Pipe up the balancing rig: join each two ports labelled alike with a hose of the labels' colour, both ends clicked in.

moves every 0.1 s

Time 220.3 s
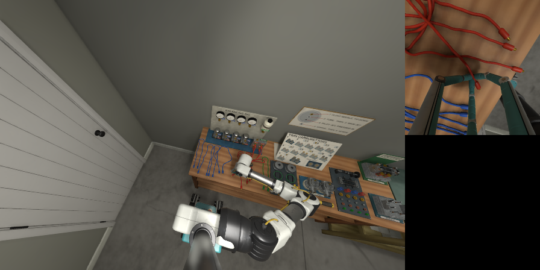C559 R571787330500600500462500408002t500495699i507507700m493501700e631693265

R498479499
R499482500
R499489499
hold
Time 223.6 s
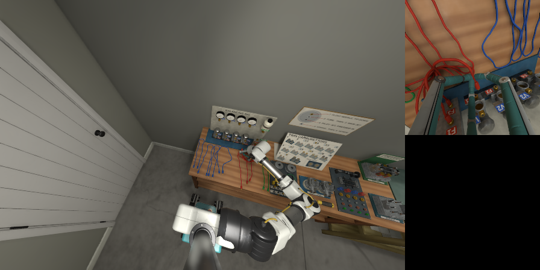C559 R587772369482594528456467584001t500496698i507507700m494501699e631696262

R510526524500517506500
R507521522500512504500
R505516518500508503500
R503511513
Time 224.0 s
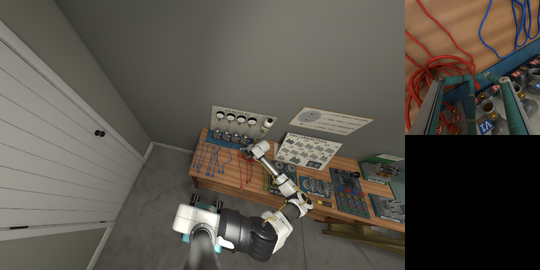C559 R590779376480594529470466589001t500496698i507507700m494501699e627700265

R501507508
R500504504
hold
hold
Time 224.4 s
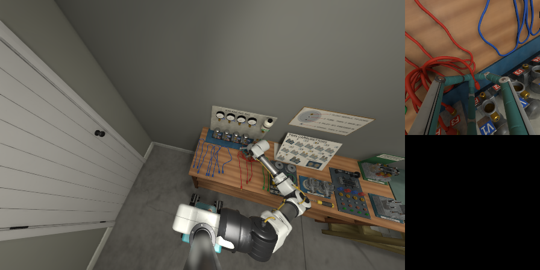C559 R591781377480593530471465589001t500496698i507507700m494501699e626701267

hold
R499497502
R499495505
R500494509
R501494511
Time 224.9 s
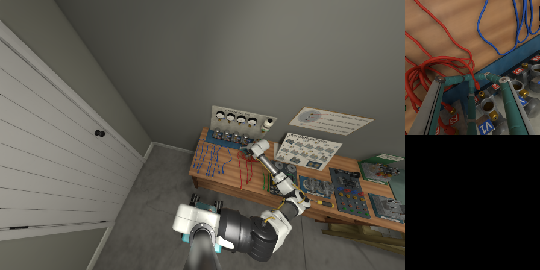C559 R591780379480593530471465589001t500496698i507507700m494501699e626701268

R501496510
R501498507
R500500504
R500502503
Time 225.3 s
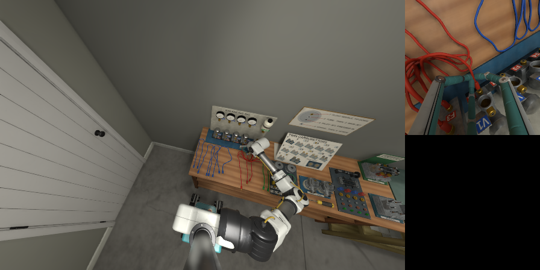C559 R591780382480593530471465589001t500496698i507507700m494501699e624701270

R500502503
R500502503
R500502504
R501502505
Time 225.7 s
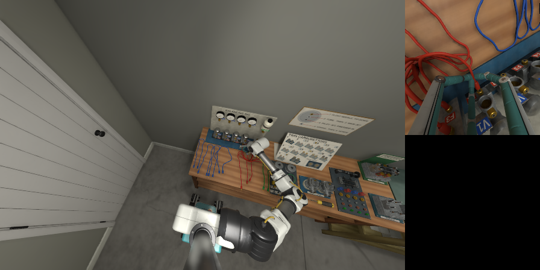C559 R592781383480594529471466589001t500495699i507507700m494501699e624702272

R501501506501501500500
R502498506
R502495507
R503494508
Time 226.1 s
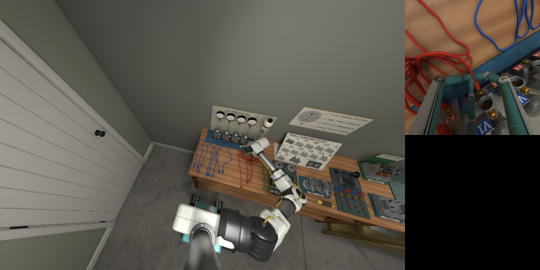C559 R592782384480593530471466589001t500495699i507505700m494499699e624702273

R503493508
R503494508
hold
hold
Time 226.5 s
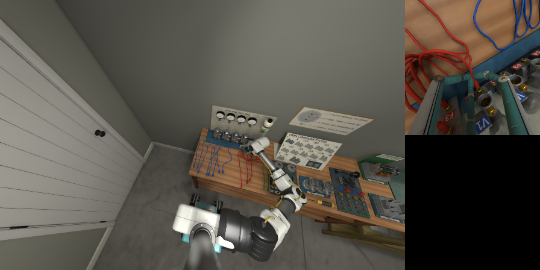C559 R592781385480593529471466589001t500493699i508504699m495498699e624702274

hold
R502497506
hold
hold
R502498503
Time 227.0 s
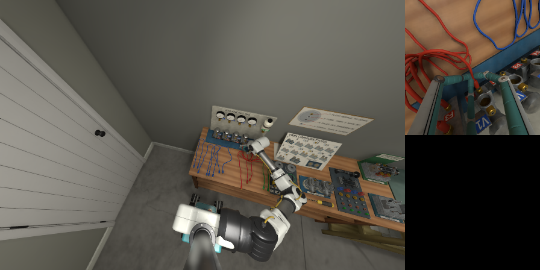C559 R592780385480593529471466589001t500493699i508504699m495498699e624702274

R501499500502500499500
R499499495504499498500e507498488
R497500490506499497500e510499482
R496499488507498496500
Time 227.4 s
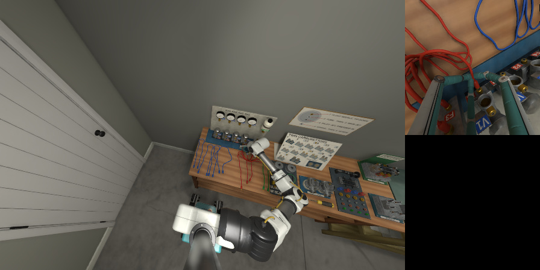C559 R592780383481593532470464588001t500494699i508504699m494498699e625701270

R495499489507498497500
R496498492
hold
hold
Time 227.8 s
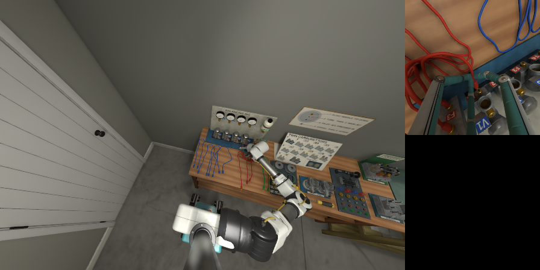C559 R591780381483591537467459585001t500494699i507505699m494498699e627701266

hold
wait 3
R499498498
hold
hold
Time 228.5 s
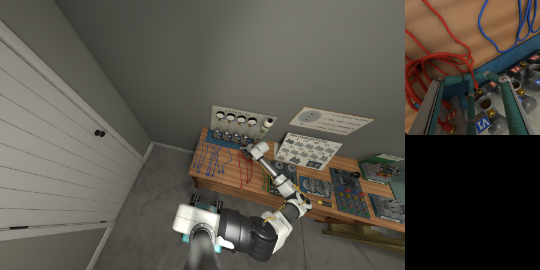C559 R591780380483591537467459585001t500494699i507505699m494498699e627701265

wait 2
R497497500
R496496501
R496496502
R497497504
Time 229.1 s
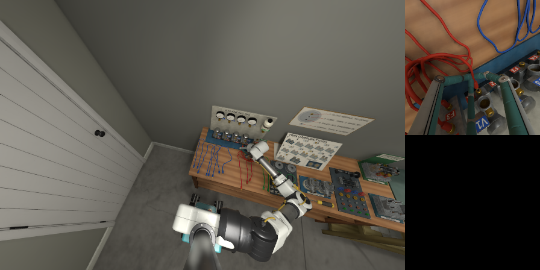C559 R591780380483591537467459585001t500494699i507505699m494498699e627701266

R499499504
R499500504
R500501503
R500502503
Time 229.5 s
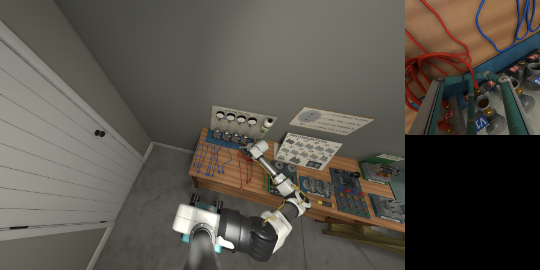C559 R591780382483591537467459585001t500494699i507505699m494498699e626702267

R500502503
R500502503
R500501504
R501499504
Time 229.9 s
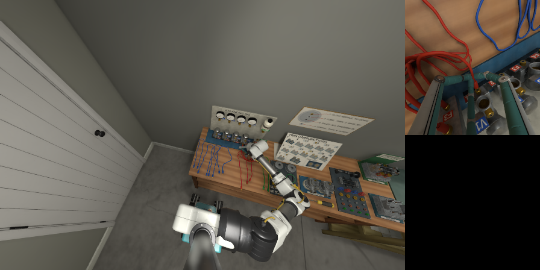C559 R591781383483591537467459585001t500494699i508505699m494498699e625702268

R502497505
R503496506
R503495506
R503496506
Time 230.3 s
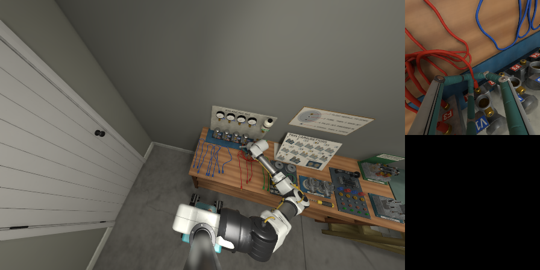C559 R592781384483591537467460585001t500494699i508504699m494498699e625702269

R503496506
hold
hold
hold
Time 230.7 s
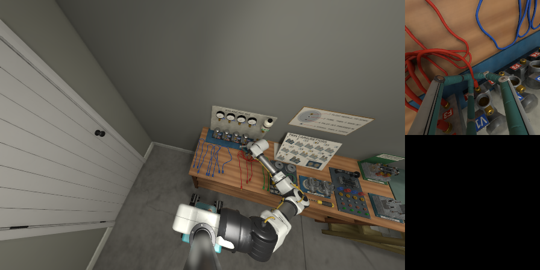C559 R592780385483591536467460585001t500494699i508504699m494498699e625702270

R500498502502501499500
R499499499
R498500494505502498500
R496500490508502497500
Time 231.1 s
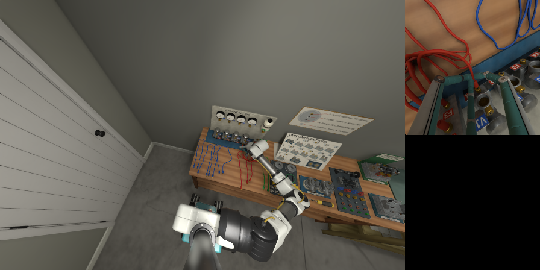C559 R592780384484591538468459585001t500494699i508504699m494498699e626702268

R494500488509502497500
R493498489509502498500
hold
R496498495503501499500
